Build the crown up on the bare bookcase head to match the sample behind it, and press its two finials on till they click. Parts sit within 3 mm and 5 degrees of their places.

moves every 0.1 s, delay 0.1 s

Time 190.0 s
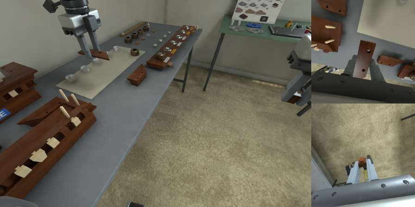C546 R577560307500600500589500455019e619514249 L441560366500600500538500593035e404512305 E512546

B500500562
B500500566
B500500570
B500500573
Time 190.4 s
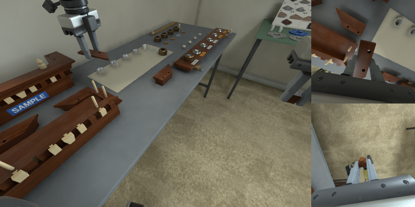C546 R577560307500600500589500455019e619514249 L441560366500600500538500593035e404512305 E512546

B500500575
B500500578
B500500580
R499500500 B500500581
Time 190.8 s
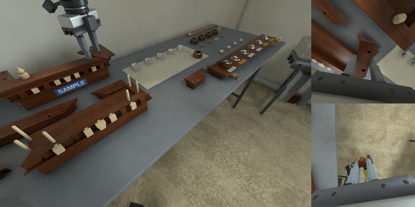C546 R577560307500600500589500455019e619514249 L441560366500600500538500593035e404512305 E512546

B500500582
B500500584
B500500584
B500500584
